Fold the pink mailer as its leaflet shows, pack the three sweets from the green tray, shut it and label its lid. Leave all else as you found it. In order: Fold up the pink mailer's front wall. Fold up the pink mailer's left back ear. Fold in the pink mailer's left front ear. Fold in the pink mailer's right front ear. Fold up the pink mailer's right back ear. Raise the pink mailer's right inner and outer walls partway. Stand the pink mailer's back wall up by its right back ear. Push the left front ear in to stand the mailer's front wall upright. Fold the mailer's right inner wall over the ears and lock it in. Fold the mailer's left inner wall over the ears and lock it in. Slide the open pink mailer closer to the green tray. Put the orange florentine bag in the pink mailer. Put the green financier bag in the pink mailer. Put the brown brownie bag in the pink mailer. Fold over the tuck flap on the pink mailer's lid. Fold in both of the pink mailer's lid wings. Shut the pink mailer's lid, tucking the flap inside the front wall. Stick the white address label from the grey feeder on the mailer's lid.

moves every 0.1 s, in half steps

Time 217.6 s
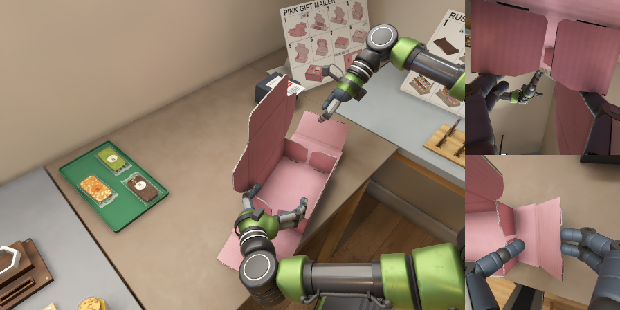C546 R568645428465593509548509587046t500468629i512531630m488531631e656592377 L530654363552523582415509551101t500559645i512441647m488442647e586592291

R551514603480492510500
R533514567
hold
hold
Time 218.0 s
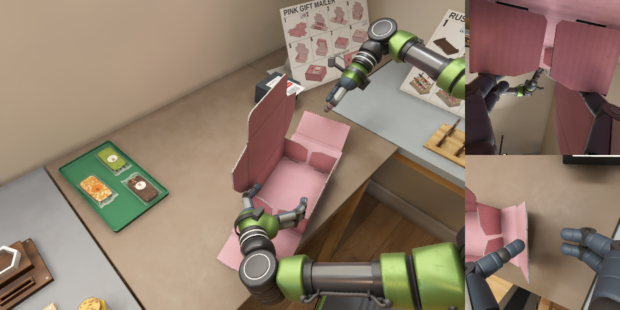C546 R575647441460592500544520588046t500468629i512531630m488531631e650592383 L530654363552523582414509551101t500559645i512441647m488442647e586592291

Lt500501500
Li500503500
hold
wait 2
R496502500
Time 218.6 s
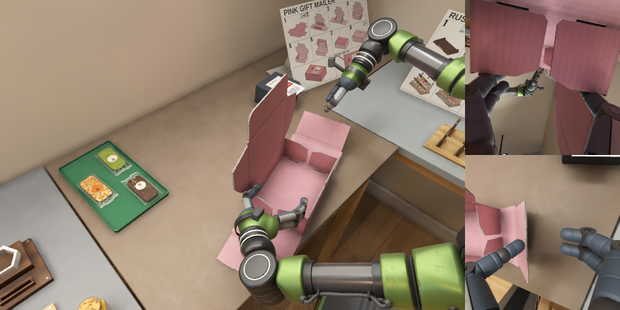C546 R575647441460592500544519588046t500468629i512531630m488531631e650592384 L530654363552523582415509551100t500559645i512443646m488442647e586592291

hold
Li500501501
hold
hold
R505534511496498500500
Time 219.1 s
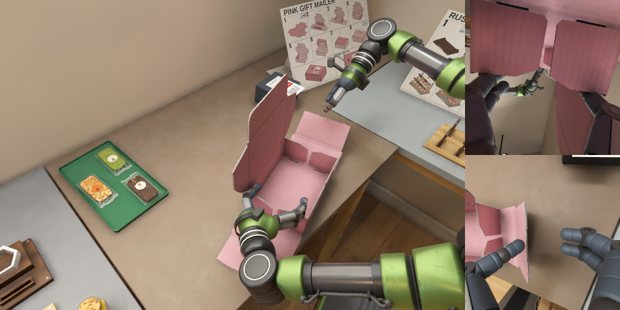C546 R574647441460592500544519588046t500468629i512531630m488531631e649592384 L530654363552523582415509551100t500559646i512442647m488442647e586592291

R509562518492496503500
R503560508485494507500
R490532488481492512500
R475500464478492514500
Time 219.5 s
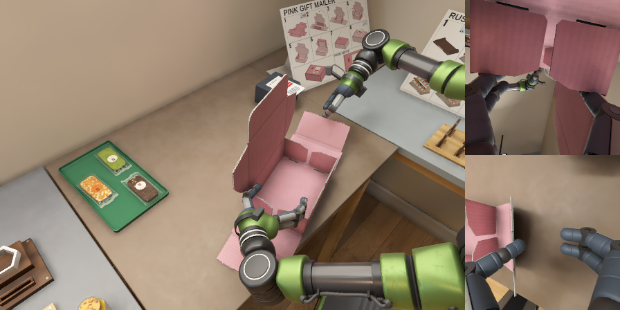C546 R574655442456590491540528587045t500469629i512531630m488531631e647592388 L530654363552523582415509551100t500559646i512442647m488442647e586592291

R464484447476490515500
R453478430476490515500
R447476420480490513500
R442480416488494510500t500499501
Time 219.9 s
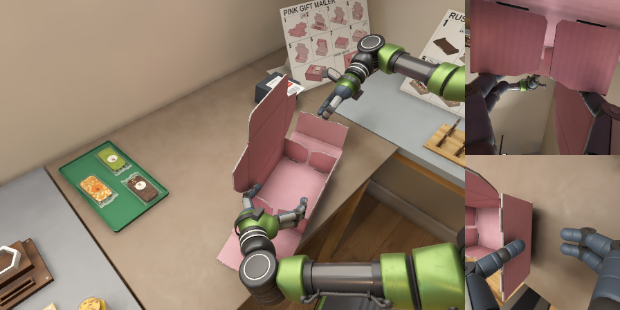C546 R568651432451585479534540585046t500468629i512531630m488531631e647592388 L530654363552523582415509551100t500559646i512442647m488442647e586592291

R440484417495496510500 Li500503500
R437492419501500509500t500499501
R437500419505500511500
R438512425506500510500
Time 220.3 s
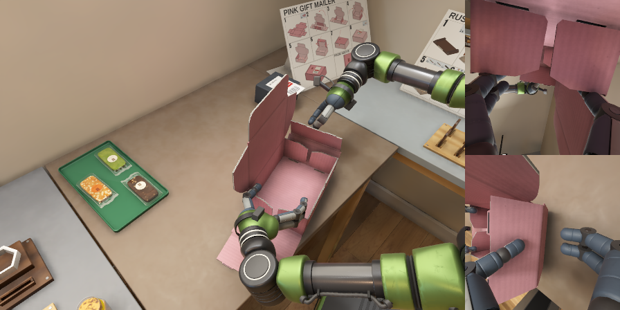C546 R559649419447582477531543585046t500468630i512531630m488531631e649592384 L530654363552523582415509551100t500559646i512443646m488442647e586592291

R443524432507500512500
R451536448505500511500 Li500501501
R460542464503498512500
R470544479501498513500
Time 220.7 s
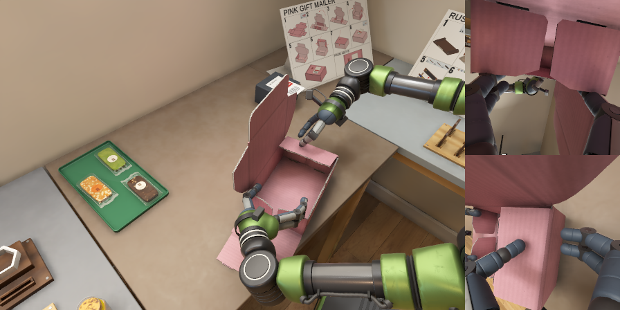C546 R550655409441578479527543586046t500469629i512531630m488531631e650592383 L530654363552523582415509551100t500559646i512442647m488442647e586592291

R477542491500498512500 Lt500502500
R486532497501498509500 Li500502500
Rt500499500
hold
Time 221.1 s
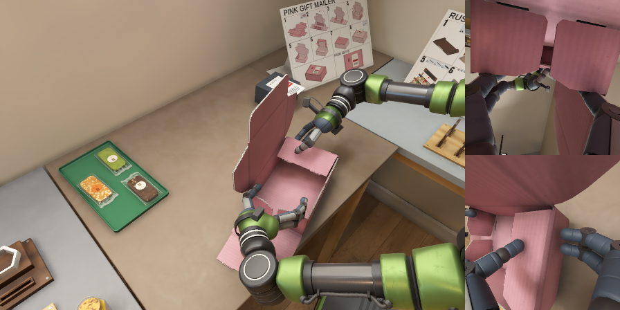C546 R548659408438575479524544587047t500467630i512531630m488531631e648592385 L530654363552523582415509551100t500559646i512442647m488442647e586592291

hold
hold
R508508490506504498500i500495500m500495500
R515516483512506497500
R515522486518510495500m500495500 Lt500502499
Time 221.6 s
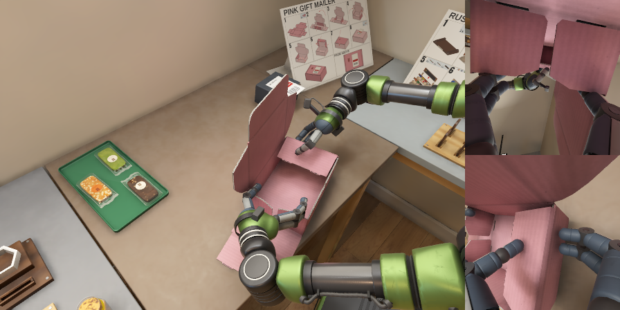C546 R549660408438576482525542587044t500466630i512528630m488528631e650592383 L530654363552523582415509551100t500559646i512442647m488442647e586592291

R507524493522512493500i500495500m500495500
R498526501525516491500i500495500m500499500
R496526505527518490500m500501500 Li500501500
R494526506529518489500t500504499i500499500m500498499
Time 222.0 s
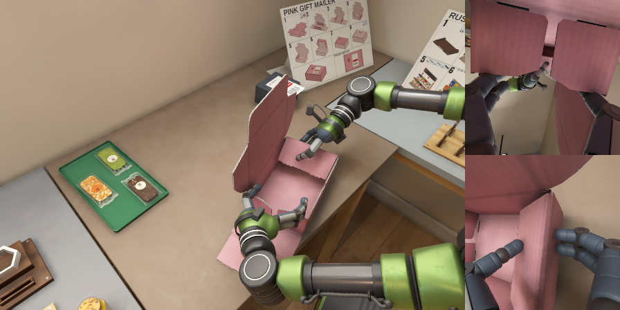C546 R550664407440580496533529590041t500466630i512524630m488526631e655592380 L530654363552523582415509551100t500559645i512442647m488442647e586592291

R494524506529518489500t500505499m500497499
R493522507530518491500i500499500m500496499 Lt500502500
R494522506528518492500t500504499i500497499m500497499
R494520506526518493500t500504499m500497499
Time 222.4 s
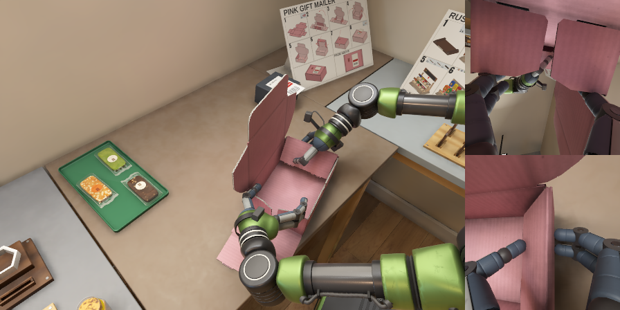C546 R549667408446582515544512589035t500471628i512523630m488522630e658592379 L530654363552523582415509551100t500559645i512442646m488442647e586592291

R496516505523516492500t500505499i500497499m500496499
R498510508515510498500t500505499i500497499 Li500501501
R502506511505502504500t500505499i500496499m500496499 Lt500501500
R504502510496494509500t500505499i500496499m500496499
